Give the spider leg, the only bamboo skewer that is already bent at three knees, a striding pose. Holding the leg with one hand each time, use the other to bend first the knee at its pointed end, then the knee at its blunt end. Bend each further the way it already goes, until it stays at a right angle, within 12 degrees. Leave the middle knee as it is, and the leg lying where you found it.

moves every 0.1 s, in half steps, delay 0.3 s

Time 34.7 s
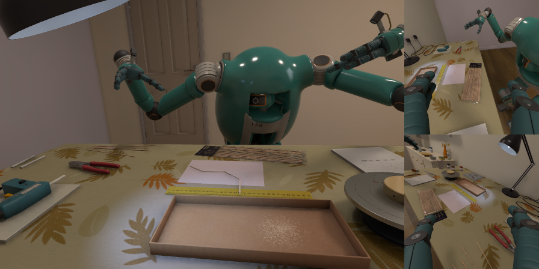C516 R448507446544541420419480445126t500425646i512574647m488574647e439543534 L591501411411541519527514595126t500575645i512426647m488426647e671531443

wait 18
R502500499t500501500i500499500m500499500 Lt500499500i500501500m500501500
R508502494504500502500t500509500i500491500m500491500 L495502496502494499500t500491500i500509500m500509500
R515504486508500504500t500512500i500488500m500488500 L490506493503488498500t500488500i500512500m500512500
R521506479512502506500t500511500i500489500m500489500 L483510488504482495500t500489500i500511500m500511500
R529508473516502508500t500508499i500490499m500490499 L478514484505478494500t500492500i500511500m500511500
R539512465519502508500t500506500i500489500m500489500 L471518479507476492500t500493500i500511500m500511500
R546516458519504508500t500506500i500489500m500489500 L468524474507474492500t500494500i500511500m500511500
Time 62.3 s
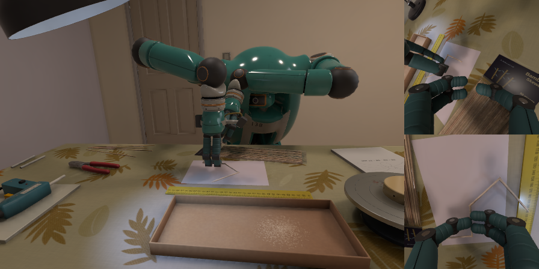C516 R505560393500600500482500402000t500492630i512506631m488506631e456483445 L509553421462578449476545586013t500515629i512486631m488486631e602513427

R500510500
R500506500
R500502500
hold
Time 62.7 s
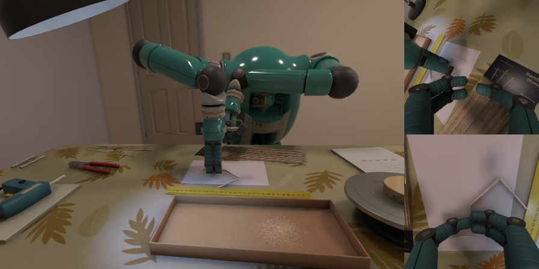C516 R505563393499600500486500401000t500492630i512506631m488506631e456484445 L509553421462578449476545586013t500515629i512486631m488486631e602513427

hold
R500498500t500502499i500498499m500498499 L500498500
R500496500t500499500i500499500m500499500 L500496500
R500488500t500498500i500502500m500502500 L503490500
R498478501t500497500i500503500m500503500 L510484503
R492464506t500495500i500507500m500507500 L522476503
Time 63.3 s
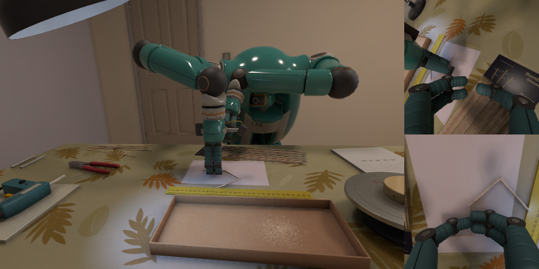C516 R505563393499600500486500401000t500492630i512506631m488506631e457484445 L509553422462578449476545586013t500515629i512486631m488486631e602513427

R485452514499500498500t500493500i500509500m500509500 L535472506
R473446523495500494500t500494499m500507499 L549468508
R458446534490500487500i500504499 L560468510
R447452543484500479500 L564470509
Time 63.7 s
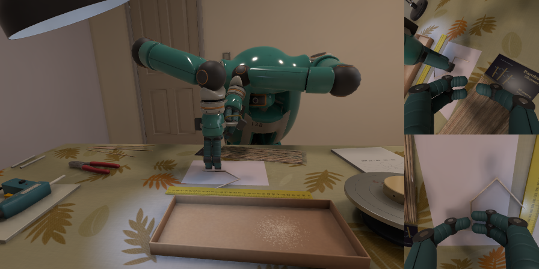C516 R504559393500600500486500401003t500489630i512509631m488509631e455482446 L512550422462578449476545586013t500515629i512486631m488486631e604512426

R444462545481500475500 L563474510
R447474543478500471500 L557478509
R455482537477500473500 L548482506
R465490529481500479500 L535488506
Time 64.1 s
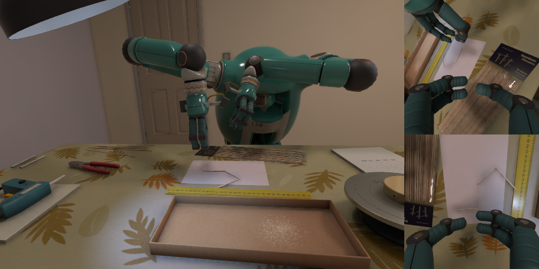C516 R494546401512599490485492401015t500483629i512515630m488515630e438480467 L526542424462577449476545586013t500515629i512486631m488486631e617508424

R475494519489500486500 L525492503
R487498510496500491500 L513496500e506504501
hold
hold
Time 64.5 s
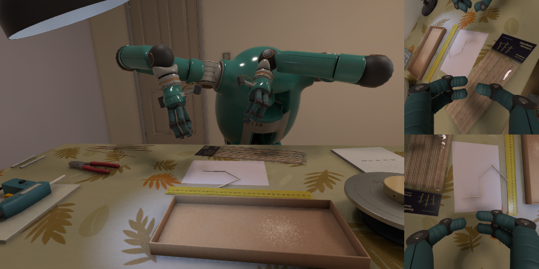C516 R486542408529592475483480404016t500483629i512515630m488515630e429485487 L535538426462577449476545586013t500515629i512486631m488486631e625506423

L500500500
hold
hold
hold
